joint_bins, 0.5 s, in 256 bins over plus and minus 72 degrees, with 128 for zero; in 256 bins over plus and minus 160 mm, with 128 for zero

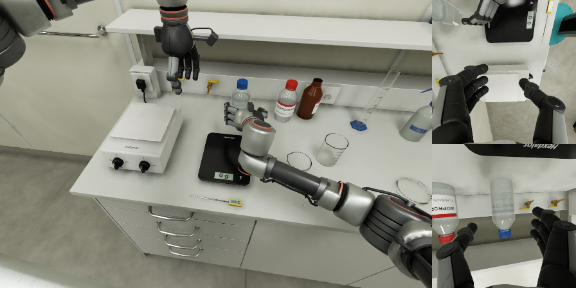R joints 53 11 -80 87 -11 -60 -13, 728 55 119, 90 24 -37, -26 97 0, 99, tips 0 -59 145, 23 58 147, 0 58 147, -23 58 147. L joints 108 36 -99 76 -77 96 -142, 608 222 286, 0 0 -100, -100 2 0, 56, tips 0 37 145, 23 -36 146, 0 -37 146, -23 -36 147. Torso joints 766. Base. Camera 127 17 595, 66 15 -74, 23 -97 0

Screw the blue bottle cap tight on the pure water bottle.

127 130 128 134 128 124 127 201 128 128 128 128 128 128 128 128 128 128 128 128 128 128 128 128 128 128 128 113 128 128 128 128 128 128 128 128 128 128 128 128 128 128 128 128
